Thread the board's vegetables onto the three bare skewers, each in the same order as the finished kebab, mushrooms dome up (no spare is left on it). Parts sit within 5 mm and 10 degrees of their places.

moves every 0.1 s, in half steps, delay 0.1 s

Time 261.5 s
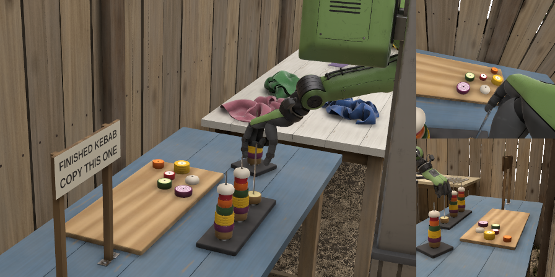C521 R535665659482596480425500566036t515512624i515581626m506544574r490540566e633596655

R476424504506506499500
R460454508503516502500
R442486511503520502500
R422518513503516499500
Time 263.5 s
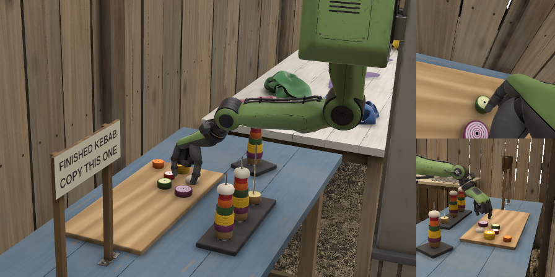C521 R489686668486598485429500571036t515512624i515581626m506544574r490540566e584625638

R502528501
R500536500
R498538499500498500500t500504500i500496500
R500530500t500505500i500495500
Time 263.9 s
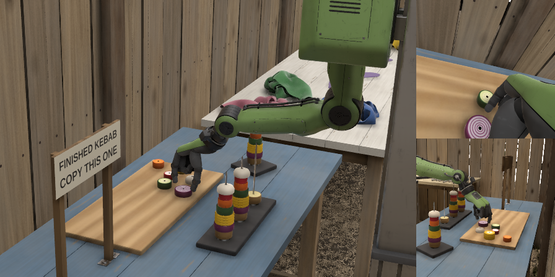C521 R490692668486598485429500570035t515512624i515581626m506544574r490540566e583625638

R500518500i500495500
Rt500504500i500494500
Rt500504500i500494500
Rt500501500i500497500
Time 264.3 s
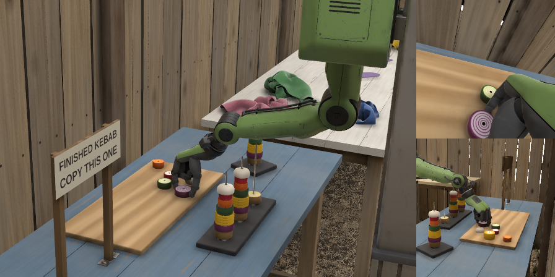C521 R489696668486598485428500570028t515516625i515575626m506544574r490540566e581625637

Rt501506499i501494499m500500499r500500499
R500498500t501509499i501491498m500500497r500500497
R500486500
R502468501t501510498i501490498m500500497r500500497
R510442499502502501500m500500497r500500497
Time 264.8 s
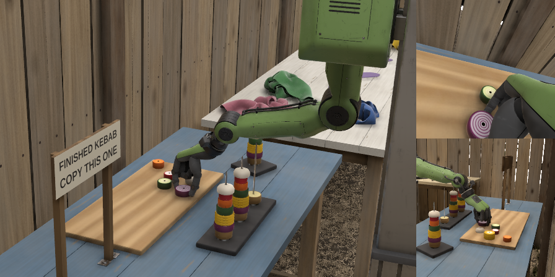C521 R490695668486598485428500570027t515517624i515573625m507544572r490540563e582625638

R522420495502504501500m500500497
R539412491500504500500t500509499m500500497r500501497
R552414488500504500500
R562420484500504500500m500500497r500501497
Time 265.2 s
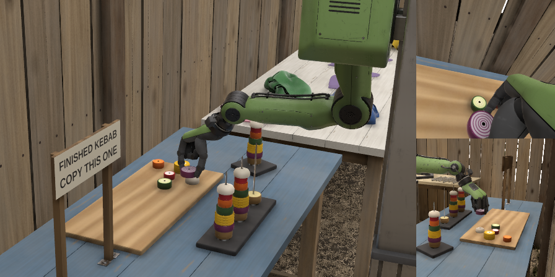C521 R494679668485598486430499571026t515518624i515573625m507544568r490541560e590624639

R569424484502502501500
R574430482t501510499m500500497r500501498
R577436482
R582442482500498500500
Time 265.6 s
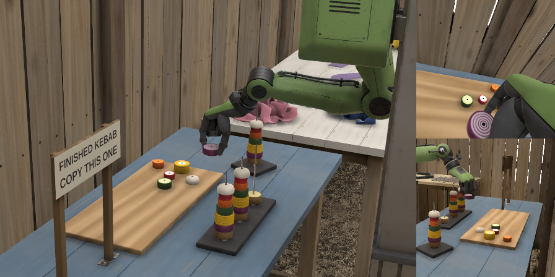C521 R509662664484598488432498573026t515517624i515573625m507544565r490542557e608618644

R583448483500494500500t501509499m500501499r500501499
R580458484498488499500
R571472485497486498500
R551488487497484498500
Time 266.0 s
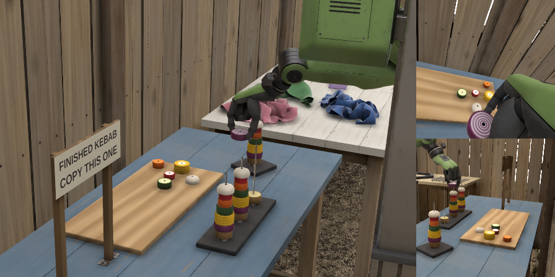C521 R527650661484598487428498570026t515518624i515573625m507545563r490543556e626601658

R531502491497482498500
R518512494498488499500
R508516498
R503510499500498500500
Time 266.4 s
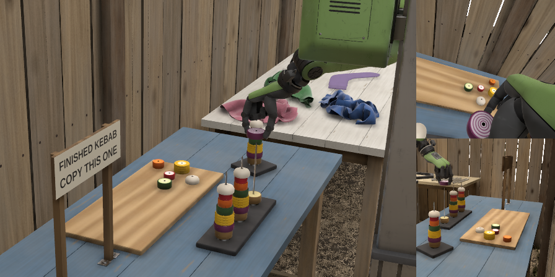C521 R535650659487598484421500561026t515517624i515573625m507545563r490543556e632588669

hold
hold
R500502500
hold
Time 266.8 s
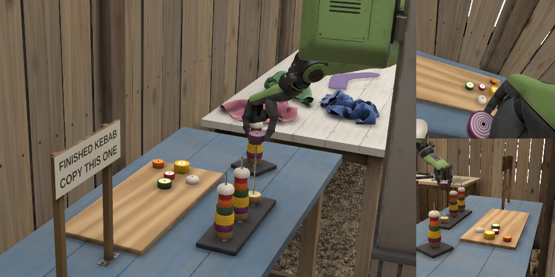C521 R535651659487598483421500561026t515517624i515573625m507545563r490543556e632588668

hold
R500502500
R500506500
R500510500500502500500
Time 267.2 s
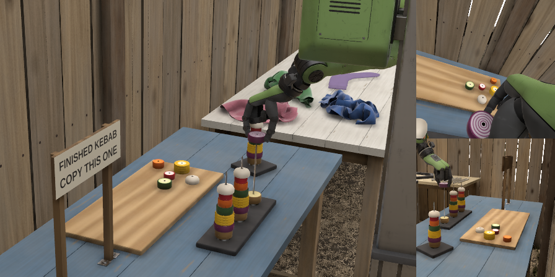C521 R535652659487598483421500561026t515517624i515573625m507545563r490543556e632588667

R500512500
R500514500500502500500
R500520500500502500500
R500536500498504503500
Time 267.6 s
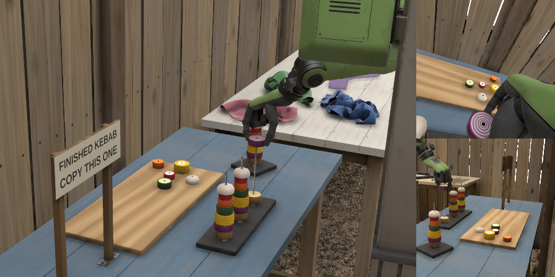C521 R535655659487598484421500562026t515517624i515573625m507545563r490543556e633590664

R500554500494508506500
R502572501489514510500
R503582502484516514500
R502588501488514512500
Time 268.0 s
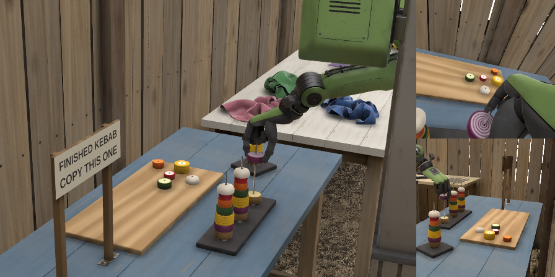C521 R535668659481596479426500567026t515517624i515573625m507545563r490543556e633597654

R502588501494510506500
R500574500499506502500t502510499i501492499
R500556500500504500500t501508499i500494499
R499536502t500502500i500498500
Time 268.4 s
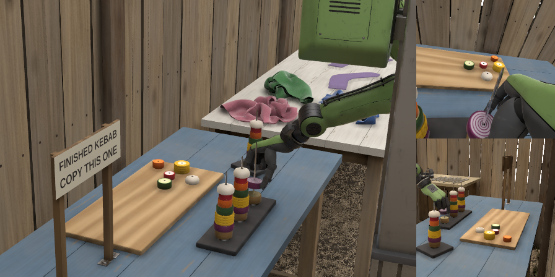C521 R536685659475594476431500572026t515518624i515573625m507545563r490543556e630605642

R499520502t500499500i500501500
R500508500t500497500i501502500
Rt500497500i501503500
Rt500496500i500503500
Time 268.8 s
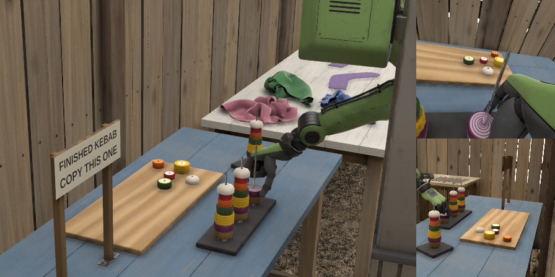C521 R536689659475594477432500573030t515515624i515576626m507545563r490543556e627608640

Ri500505500m500499505r500498504
Rm500500506r500499505
Ri500503500m500500506r500499505
R500488500m500500506r500499506
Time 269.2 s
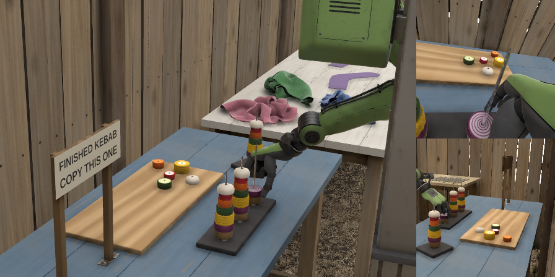C521 R536689659475594477432500573035t515512624i515581626m507544568r490542560e627608640

R500472500
R500444500501498498500m500499503r500499504
R498418499501494498500t500501500m500500502
R498404499506488494500i500499500
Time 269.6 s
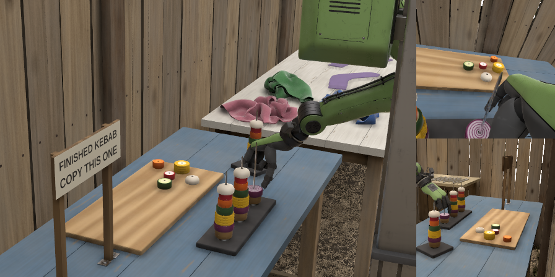C521 R535680659476594476430500572036t515512624i515581626m507543573r490540565e630605643

R497400498512484488500
R494398499513484487500
R491400504511490490500
R478414517508502495500
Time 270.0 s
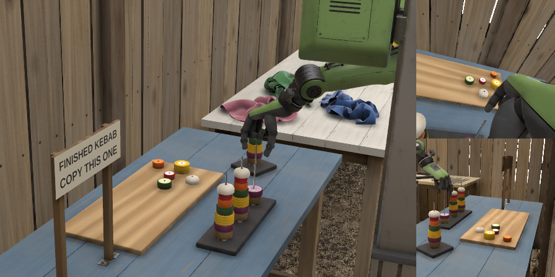C521 R535659659485597482423500564035t515513624i515581626m507544574r490540566e633595658

R465436535504516500500
R454462544504526505500
R449484548505532503500
R440502555504534500500
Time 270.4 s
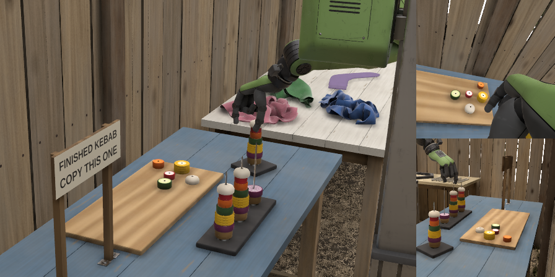C521 R527647667482598488433497574035t515513624i515581626m507544574r490540566e626592670

R432514564503534499500
R427526568501530498500
R427534573500524500500
R430542572500518500500
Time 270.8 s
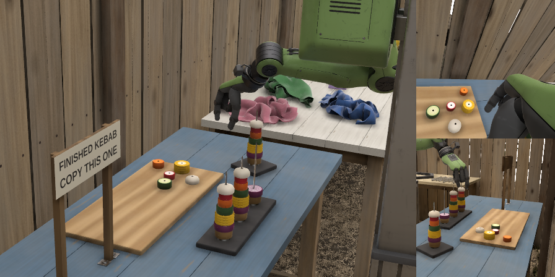C521 R512651681481598493452497588035t515513624i515581626m507544574r490540566e611609663

R434548570498514499500
R437554564498510499500
R440560564498506499500
R446568561499504502500
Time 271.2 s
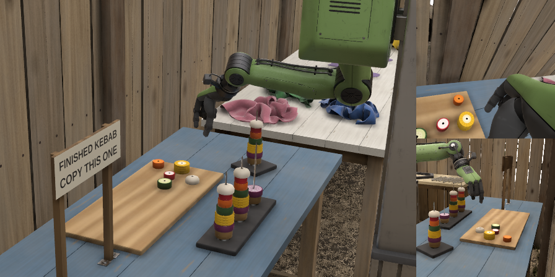C521 R498662695481598493461499592035t515513624i515581626m507544574r490540566e592617660

R451574557499502502500
R463574545499498502500
R476570532500496500500
R491554518500496500500
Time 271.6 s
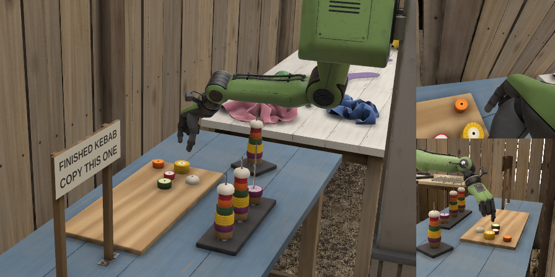C521 R487678705481598491461500592035t515513624i515581626m507544574r490540566e576619659

R499534509502496501500
R502516504
hold
hold
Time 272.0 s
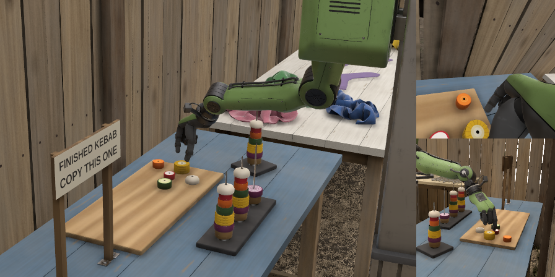C521 R487685706481598491459500591035t515513624i515581626m507544574r490540566e572619659

R502512501500498500500
R500526500500496500500
R500536500500496500500
R500540500500496500500t500504500i500496500
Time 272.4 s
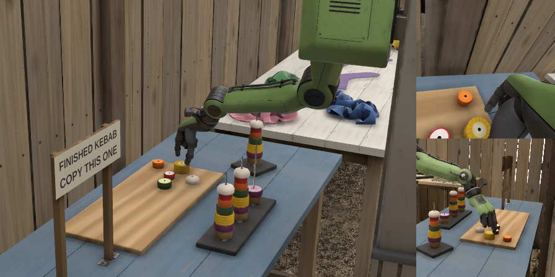C521 R487689706481598491457500590035t515513624i515581626m507544574r490540566e571619658

R500530500500496500500t500505500i500495500
R500516500i500495500
R502506501t500504500i500495500
Rt500504500i500495500
